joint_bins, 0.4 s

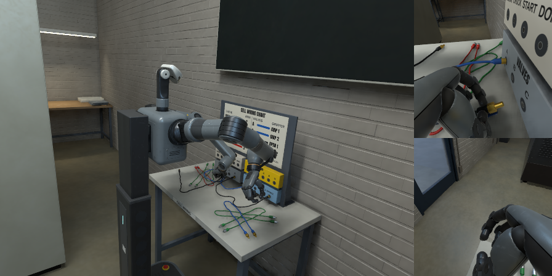R joints 97 113 -123 119 -101 95 31, 290 -491 225, 19 -48 -86, -98 -4 -20, 8, tips 17 29 108, 25 63 109, 6 44 75, -13 40 67. L joints 84 14 -118 59 -105 78 9, 575 101 38, 51 7 -86, 26 -96 7, 0, tips 17 -34 108, 25 -55 110, 6 -45 63, -14 -43 57. Torso joints 746. Base. Camera -542 -1182 807, 58 77 -27, 81 -59 6

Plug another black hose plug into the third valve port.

128 128 128 128 128 128 128 24 128 128 128 128 128 128 128 128 128 128 128 128 126 128 128 120 128 123 116 0 128 130 129 128 127 129 128 128 128 128 128 128 128 128 128 128
